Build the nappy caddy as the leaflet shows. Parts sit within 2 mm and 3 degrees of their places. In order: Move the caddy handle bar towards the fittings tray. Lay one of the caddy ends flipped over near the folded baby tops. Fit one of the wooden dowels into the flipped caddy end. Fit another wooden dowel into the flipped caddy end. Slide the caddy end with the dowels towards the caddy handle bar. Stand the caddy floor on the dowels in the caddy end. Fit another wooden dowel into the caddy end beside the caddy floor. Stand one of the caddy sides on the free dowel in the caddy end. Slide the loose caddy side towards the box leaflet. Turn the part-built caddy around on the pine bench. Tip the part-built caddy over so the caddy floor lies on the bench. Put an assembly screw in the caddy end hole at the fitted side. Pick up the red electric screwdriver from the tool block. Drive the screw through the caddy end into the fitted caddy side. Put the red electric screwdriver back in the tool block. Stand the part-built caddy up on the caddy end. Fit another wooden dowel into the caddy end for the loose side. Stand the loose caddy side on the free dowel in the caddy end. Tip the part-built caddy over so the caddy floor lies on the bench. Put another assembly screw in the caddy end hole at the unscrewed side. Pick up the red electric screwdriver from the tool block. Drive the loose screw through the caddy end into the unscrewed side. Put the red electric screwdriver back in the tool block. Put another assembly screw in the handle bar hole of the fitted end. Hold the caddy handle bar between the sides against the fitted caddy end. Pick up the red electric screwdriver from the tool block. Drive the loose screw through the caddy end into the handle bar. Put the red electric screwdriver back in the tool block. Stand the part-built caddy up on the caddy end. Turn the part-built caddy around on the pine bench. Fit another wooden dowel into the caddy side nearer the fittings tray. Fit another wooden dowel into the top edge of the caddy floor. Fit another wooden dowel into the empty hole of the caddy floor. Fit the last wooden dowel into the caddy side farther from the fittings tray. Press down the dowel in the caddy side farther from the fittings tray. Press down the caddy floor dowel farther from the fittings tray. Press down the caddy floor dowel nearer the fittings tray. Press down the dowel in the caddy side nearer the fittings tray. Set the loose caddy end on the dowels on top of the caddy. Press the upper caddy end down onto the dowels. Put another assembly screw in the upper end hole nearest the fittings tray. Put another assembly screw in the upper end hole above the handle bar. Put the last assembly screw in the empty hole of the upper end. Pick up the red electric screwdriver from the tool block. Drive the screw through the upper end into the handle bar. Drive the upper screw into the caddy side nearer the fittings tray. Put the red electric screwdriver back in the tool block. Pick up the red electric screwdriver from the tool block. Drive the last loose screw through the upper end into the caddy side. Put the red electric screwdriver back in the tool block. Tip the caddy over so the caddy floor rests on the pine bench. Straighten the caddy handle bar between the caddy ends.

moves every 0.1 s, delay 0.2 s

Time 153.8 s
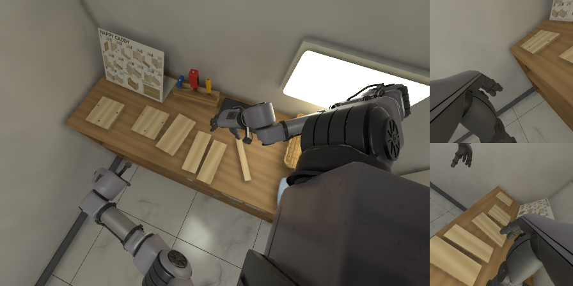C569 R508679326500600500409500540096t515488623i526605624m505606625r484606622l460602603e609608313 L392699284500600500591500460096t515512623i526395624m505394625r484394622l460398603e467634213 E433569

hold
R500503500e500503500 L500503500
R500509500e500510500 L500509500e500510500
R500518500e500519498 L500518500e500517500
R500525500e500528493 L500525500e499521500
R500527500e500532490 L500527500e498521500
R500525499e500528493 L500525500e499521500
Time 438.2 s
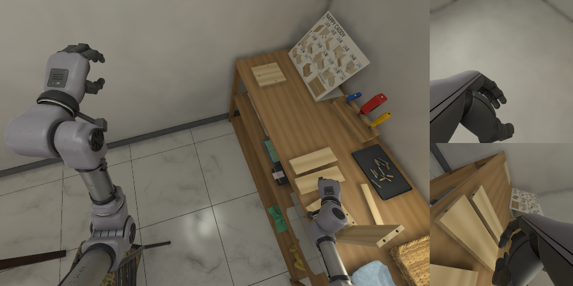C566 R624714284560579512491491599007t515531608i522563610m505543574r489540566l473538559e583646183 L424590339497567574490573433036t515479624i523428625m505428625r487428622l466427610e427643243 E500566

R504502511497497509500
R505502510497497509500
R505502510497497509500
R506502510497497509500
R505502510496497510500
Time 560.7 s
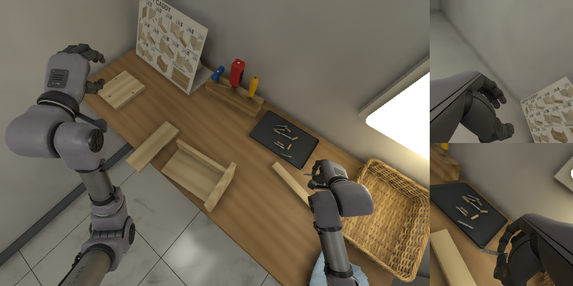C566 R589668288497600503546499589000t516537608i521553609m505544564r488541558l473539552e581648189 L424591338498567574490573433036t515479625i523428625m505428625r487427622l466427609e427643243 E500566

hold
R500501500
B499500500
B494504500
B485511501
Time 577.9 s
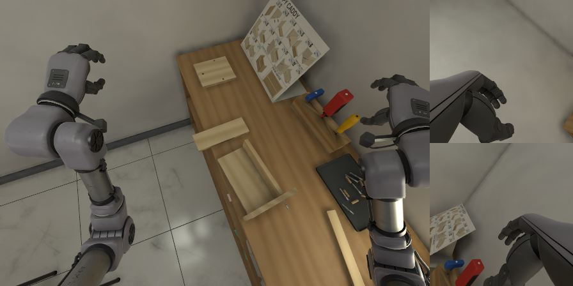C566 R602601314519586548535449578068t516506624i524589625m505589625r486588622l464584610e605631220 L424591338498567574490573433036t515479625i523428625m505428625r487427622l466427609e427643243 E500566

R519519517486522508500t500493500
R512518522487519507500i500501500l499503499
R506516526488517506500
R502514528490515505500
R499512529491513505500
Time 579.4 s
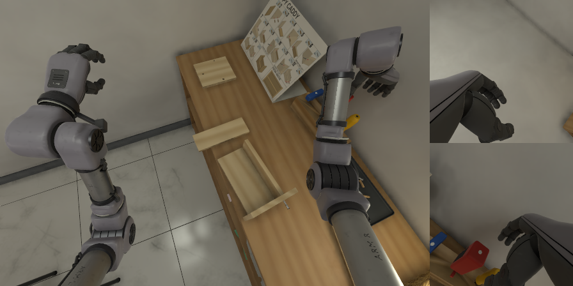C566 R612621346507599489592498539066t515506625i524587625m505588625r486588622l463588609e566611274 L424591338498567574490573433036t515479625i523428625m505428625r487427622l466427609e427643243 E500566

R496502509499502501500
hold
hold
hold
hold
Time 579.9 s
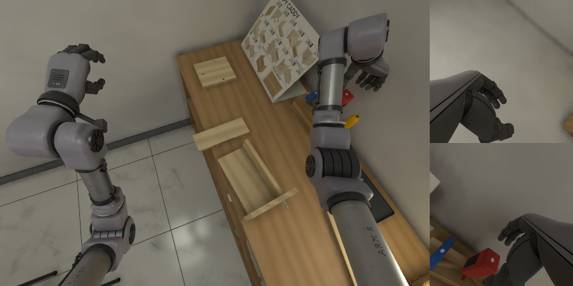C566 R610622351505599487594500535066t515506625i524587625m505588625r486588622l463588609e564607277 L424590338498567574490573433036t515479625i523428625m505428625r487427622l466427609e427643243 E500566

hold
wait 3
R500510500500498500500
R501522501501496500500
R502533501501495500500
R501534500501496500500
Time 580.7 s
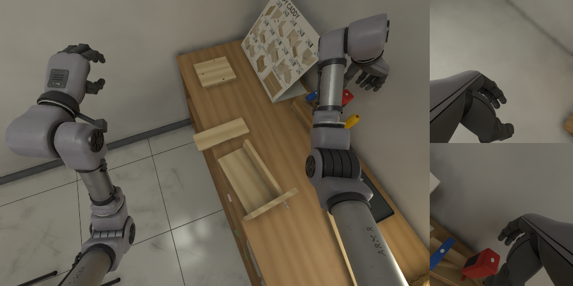C566 R610625351505599487593500537066t515506625i524587625m505588625r486588622l463588609e564609275 L424590338498567574490573433036t515479625i523428625m505428625r487427622l466427609e427643243 E500566

R501534500
R500531501500499500500
R500526501
R500518500
R500509500
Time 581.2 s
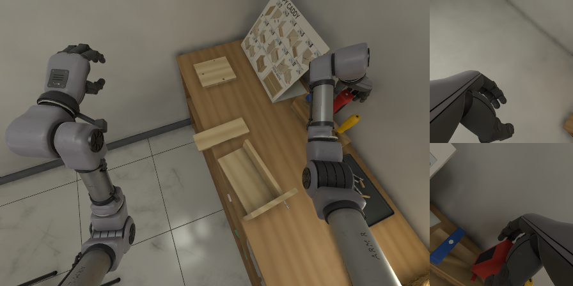C566 R610641351505599488591500541066t515506625i524587625m505588625r486588622l463588609e564616271 L424591338498567574490573433036t515479625i523428625m505428625r487427622l466427609e427643243 E500566

R500503500
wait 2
Ri500498500m500498500r500498500l500498500
Rt500504500i500495500m500495500r500495500l501495500
Rl501495500
Ri500495500m500495500r500495500l501496500
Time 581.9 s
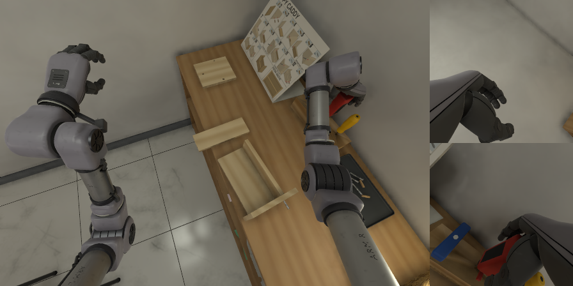C566 R610645351505599488591500541065t515506625i524586625m505587625r486587622l464587609e564617270 L424591338498567574490573433036t515479625i523428625m505428625r487427622l466427609e427643243 E500566

Rt500503500i500495500m500495500r500495500l501495500
Rt500503500i500495500m500495500r500495500
Rt500504500i500495500m500495500r500495500l501496500
Rt500504500i500495500m500495500r500495500l501496500
Rt500504500i500495500m500495500r500495500l501496500
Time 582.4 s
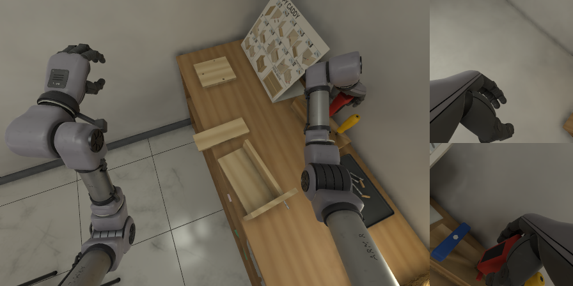C566 R610644351505599488591500541052t515512625i523578625m505579625r486579622l465579609e564617270 L424591338498567574490573433036t515479625i523428625m505428625r487427622l466427609e427643243 E500566

Rt500504500i500495500m500495500r500495500l501496500
Rt500505500i500495500m500495500r500495500l501496500
Rt500505500i500495500m500495500r500495500l501495500
Rt500501500i500499500m500499500r501494500l501495500
Rt501519496i499491498m500496499r500497499l501495500
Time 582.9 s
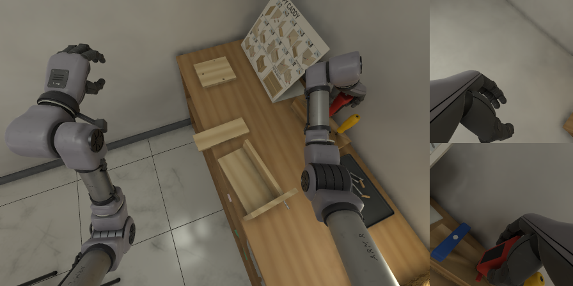C566 R610644351505599488591500541040t515517625i523572626m505572625r487572622l467573609e564617270 L424591338498567574490573433036t515479625i523428625m505428625r487427622l466427609e427643243 E500566

Rt503538488i499482495m500492497r500495499
Rt505550478i498475491m500487495r501493498
Rt505548479
Rt505549478i498472490m500484495l501498500
Rt505548478l501497500
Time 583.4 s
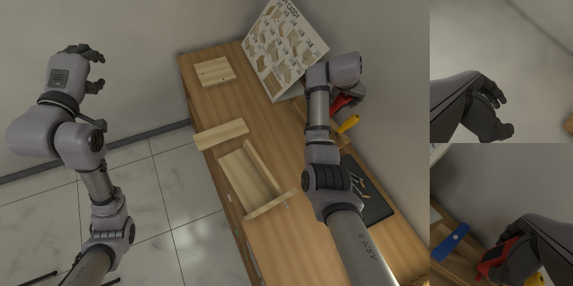C566 R610645351505599488591500541035t516520624i523571625m505571625r487571622l468567609e564617270 L424591338498567574490573433036t515479625i523428625m505428625r487427622l466427609e427643243 E500566

Rm500484494
hold
R500498500
R500490500
R500478500
R501467501
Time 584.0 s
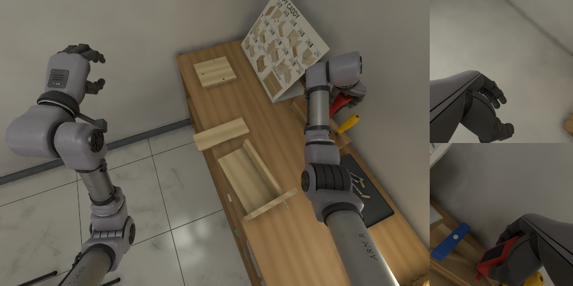C566 R610644351505599488591500541035t515520624i523571625m505571625r487571622l468564609e564617271 L424591338498567574490573433036t515479625i523428625m505428625r487427622l466427609e427643243 E500566

R501462501
R500464501
R500468501
R500475501
R500481500
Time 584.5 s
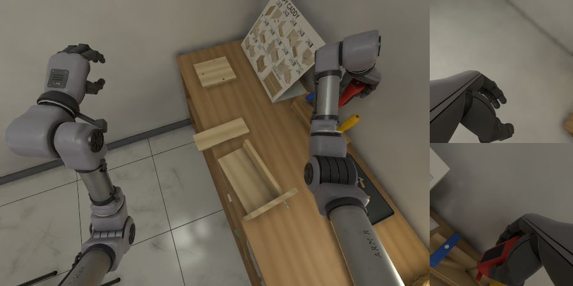C566 R610627351505599488591500541035t515520624i523571625m505571625r487571622l468564609e565610274 L424590338498567574490573433036t515479625i523428625m505428625r487427622l466427609e427643243 E500566

R500489500
R500496500
hold
hold
R503499497503498503500
R505499493505496507500
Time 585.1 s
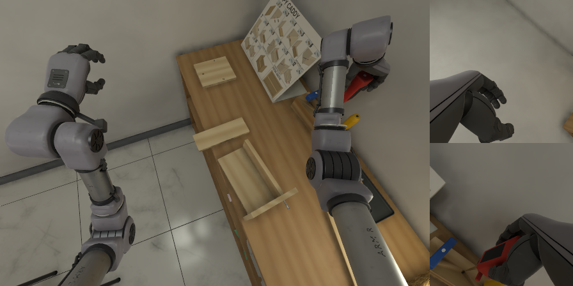C566 R610622351505599488591500541035t515520624i523571625m505571625r487571622l468564609e565608276 L424591338498567574490573433036t515479625i523428625m505428625r487427622l466427609e427643243 E500566

R505499488507495511500
R502498487509494514500
R498498485510493516500
R495498484510492516500
R492498485510493516500
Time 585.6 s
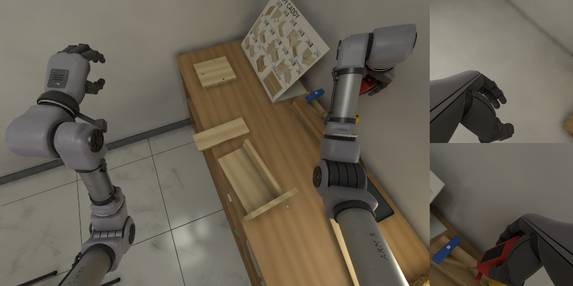C566 R611622347489599500587509549035t515520624i523571625m505571625r487571622l468564609e575616268 L424590338498567574490573433036t515479625i523428625m505428625r487427622l466427609e427643243 E500566

R490498485510493516500
R487499486510493516500
R485499485510493516500
R481500485511493517500
R477500484511492518500
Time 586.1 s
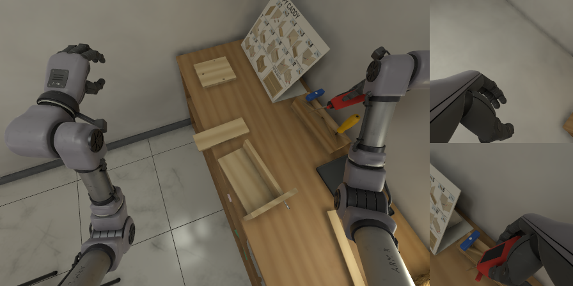C566 R604622340463592514575521562035t515520624i523571625m505571625r487571622l468564609e590624253 L424591338498567574490573433036t515479625i523428625m505428625r487427622l466427609e427643243 E500566

R471500484512491519500
R465500483512491520500
R458501482513491522500
R454501482513491522500
R449501482513491522500
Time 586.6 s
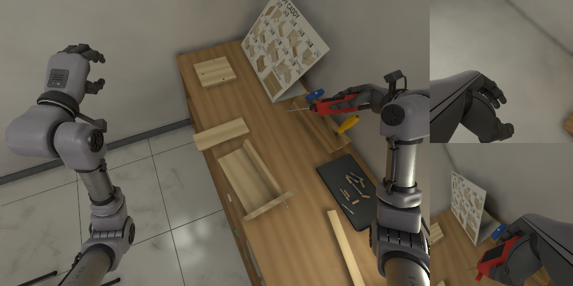C566 R588621332434571524557527577035t515520624i523571625m505571625r487571622l468564609e607626229 L424591338498567574490573433036t515479625i523428625m505428625r487427622l466427609e427643243 E500566

R444501482513491522500
R441502483513491521500
R441502484512491520500
R447501487511493517500
R454500490509494514500
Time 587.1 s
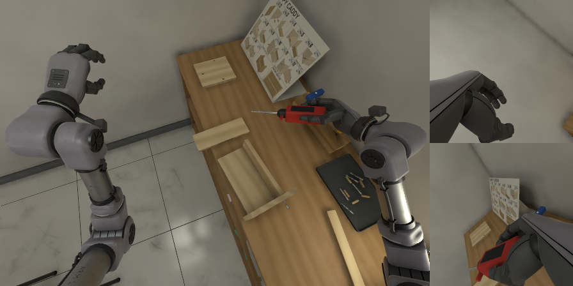C566 R560621323410538524534524591035t515520624i523570625m505571625r487571622l468564609e602636214 L424591338498567574490573433036t515479625i523428625m505428625r487427622l466427609e427643243 E500566

R465500493506496510500
R477500496503497506500
R488500498502499503500
R497499500
R501499501500500501500
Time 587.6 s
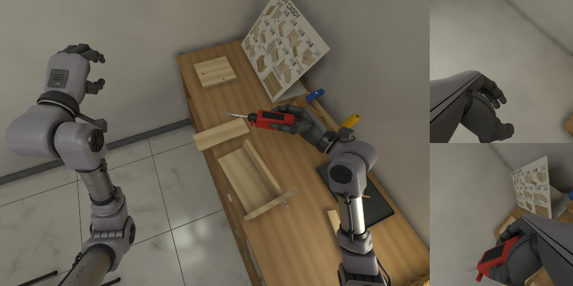C566 R540621319403517519522518596035t515520624i523570625m505571625r487571622l468564609e585646211 L424590338498567574490573433036t515479625i523428625m505428625r487427622l466427609e427643243 E500566

R501499501
hold
B500501499
B498501494
B495503485
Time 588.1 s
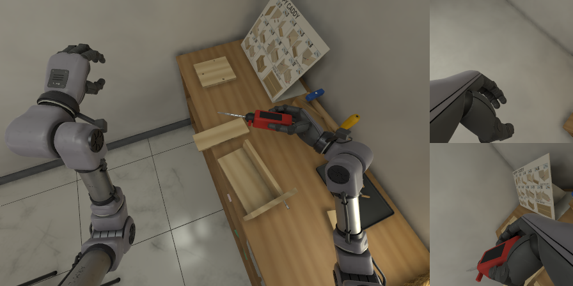C566 R540620319403516519522518596035t515520624i523570625m505571625r487571622l468564609e585646211 L424591338498567574490573433036t515479625i523428625m505428625r487427622l466427609e427643243 E500566

Rt507548478r500491497 B491505474
B487507462
B483509452
Rm500484494r500493498 B481511442
B478513434
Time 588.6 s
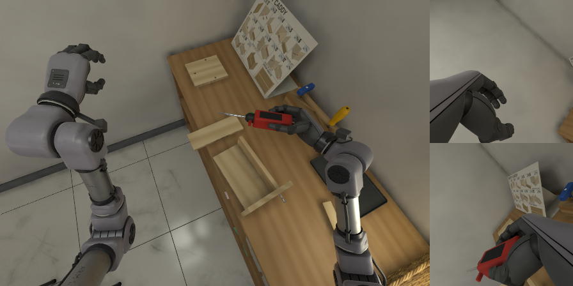C566 R540620319403516519522518596035t515520624i523571625m505571625r487570622l468564609e585646209 L424590338498567574490573433036t515479625i523428625m505428625r487427622l466427609e427643243 E500566

B476514427
B474515422
B473516417
B473517415
B473518415
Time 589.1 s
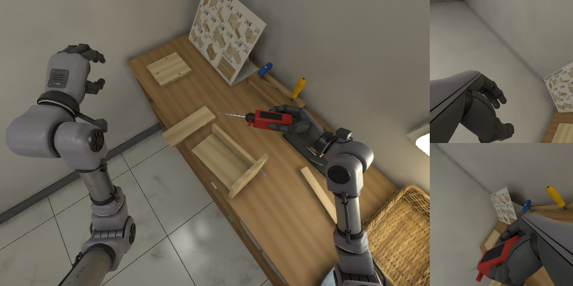C566 R540620319403517519522518596035t515520624i523571625m505571625r487571621l468564609e585646207 L424591338497567574490573433036t515479625i523428625m505428625r487427622l466427609e428643244 E500566

B473517418
B474516421
B475515422
B477514429
B479512435
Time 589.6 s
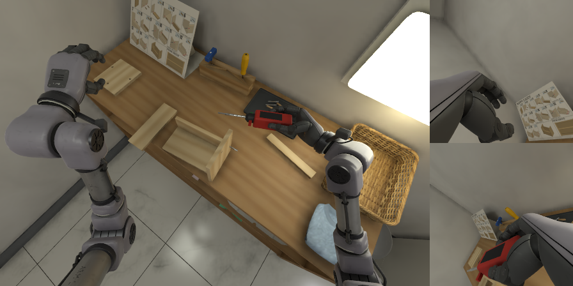C566 R540620319403517519522518596035t515520624i523571625m505571625r487570621l468564609e585646208 L424591338497567574490573433036t515479625i523428625m505428625r487427622l466427609e428643244 E500566

B481511444
B484509453
B488507464
B492504475
B496502486
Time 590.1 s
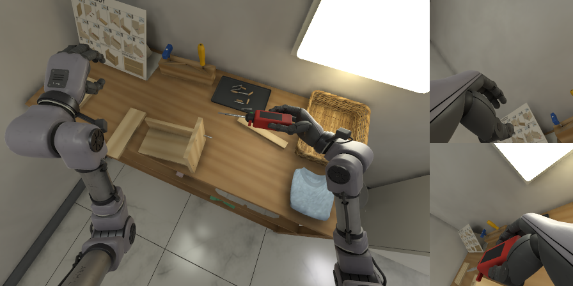C566 R540621319403517519522518596035t515520624i523571625m505571625r487570621l468564609e585646210 L424591338497567574490573433036t515479625i523428625m505428625r487427622l466427609e427643243 E500566

hold
hold
hold
hold
hold
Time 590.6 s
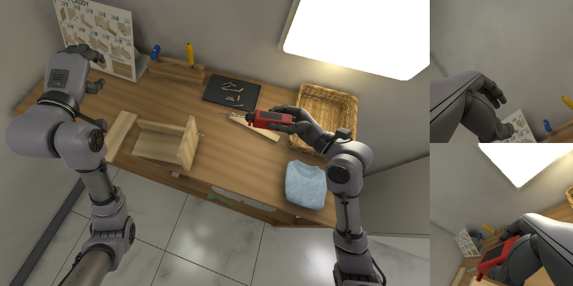C566 R540620319403516519522518596035t515520624i523571625m505571625r487570621l468564609e585646211 L424590338498567574490573433036t515479625i523428625m505428625r487427622l466427609e427643243 E500566

R500509500 L499512504493502498500
R500519500 L497525508485505496500
R500531500 L495541511478507494500
R500537500 L494551512475507493500
R501542500 L495559513474507492500
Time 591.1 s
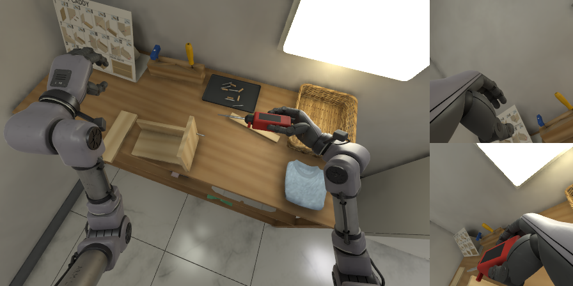C566 R540626319403516519522518596035t515520624i523571625m505571625r487570621l468564609e584647209 L424598340503577564489564424036t515479625i523428625m505428625r487427622l466427609e420641244 E500566

R501543500 L496560512475507493500
R500542501 L496561511477507494500
R500543500 L496562511479506494500
R501540500 L496561510481505494500
R501537500 L497556508483505495500
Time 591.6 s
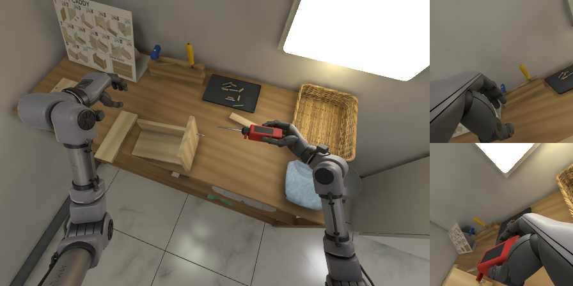C566 R540647319403516519522518596035t515520624i523571625m505571625r487570621l468564609e578649204 L422629345519595524483527405036t515479625i523428625m505428625r487427622l466427609e413638246 E500566

R501533500 L498550507486505496500
R500527500 L498542506489503497500
R500521500 L498532505492502498500
R501514500 L499521503495501499500
R501508501 L500511502497501499500
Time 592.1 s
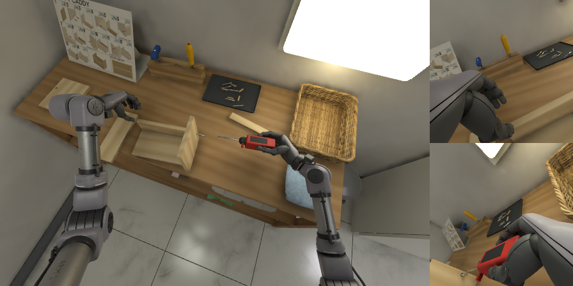C566 R540665319403516519522518596035t515520624i523571625m505571625r487570621l468564609e576650204 L421655347527596497477503403036t515479625i523428625m505428625r487427622l466427609e414635251 E500566

hold
hold
hold
R500499500
hold
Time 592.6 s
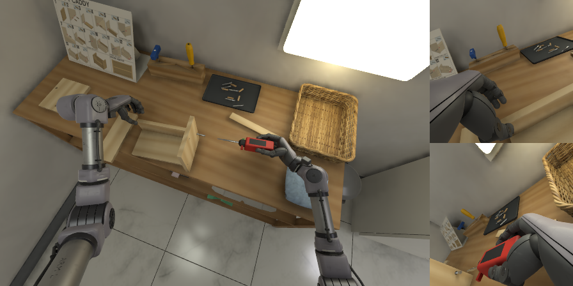C566 R540668319403516519522518596035t515520624i523571625m505571625r487570621l468564609e575650204 L421659348528596493476500403036t515479625i523428625m505428625r487427622l466427609e415635252 E500566

hold
R499499501 L499500501
hold
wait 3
R496499502 L503510499
R492499503 L506521499
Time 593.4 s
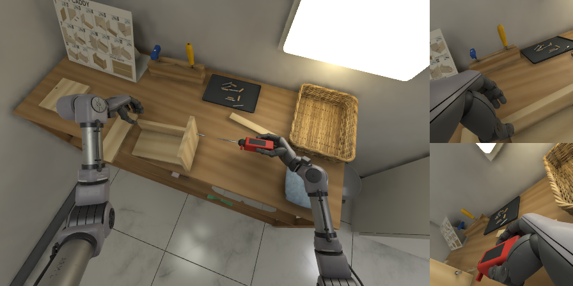C566 R540668319403517519522518596035t515520624i523571625m505571625r487570621l468564609e575650204 L421659348528596493476500403036t515479625i523428625m505428625r487427622l466427609e415635252 E500566

R489499504 L508528498500499501500
R490500503 L508527498
R491500503 L507524498
R493500502 L505517499
R495500502 L503509500
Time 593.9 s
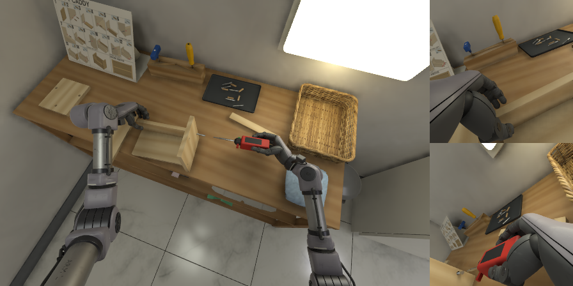C566 R535668321403516519522518596035t515520624i523571625m505571625r487570621l468564609e570652206 L424671347527596493477499403036t515479625i523428625m505428625r487427622l466427609e419638249 E500566

hold
hold
R501499500 L500500500
hold
hold
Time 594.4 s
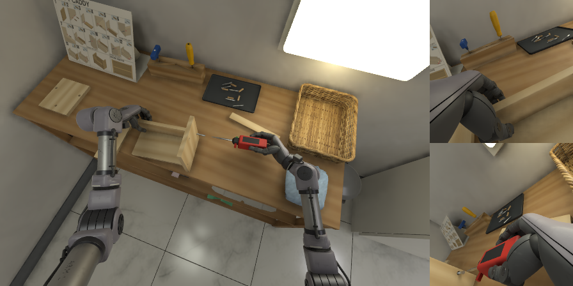C566 R534668321403516519522518596035t515520624i523571625m505571625r487570621l468564609e568652206 L425674347527596493477500403036t515479625i523428625m505428625r487427622l466427609e420638248 E500566

Lt500495500i500503500m500503500r500504500l501503500
Lt500494500i500504500m500505500r500505500l501505500
Lt500494500i500504500r500505500
Lt500495500i500504500m500505500r500505500l501505500
Lt500495500i500504500m500505500r500505500l501505500
Lt500495500i500504500m500505500r500505500l501505500
